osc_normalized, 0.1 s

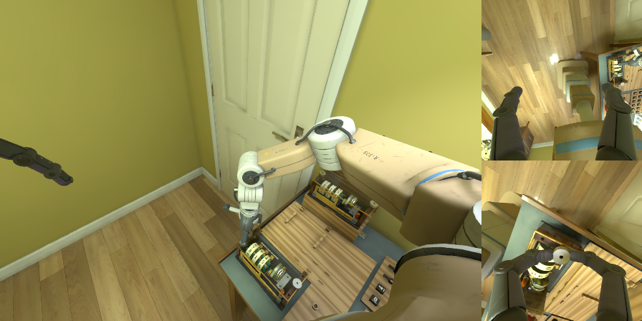R 385 -245 92, 0 0 -100, 63 -78 0, 20, tips 0 -19 129, 0 17 130. L 400 160 530, 0 0 -100, 0 -100 0, 126, tips 0 75 146, 0 -74 147. Base. Head -30 40. Camera 90 -43 738, 66 -38 -65, -50 -87 0

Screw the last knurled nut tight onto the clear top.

[0.000, -0.001, -0.002, 0.000, 0.000, 0.000, 0.92, 0.000, 0.000, 0.000, 0.000, 0.000, 0.000, 0.000, 0.000, 0.000, 0.000, 0.000, 0.000, -1.00, 0.000, 0.000, 0.000, 0.000, 0.000, 0.000, 0.000, 0.000, 0.000, 0.000, 0.000]
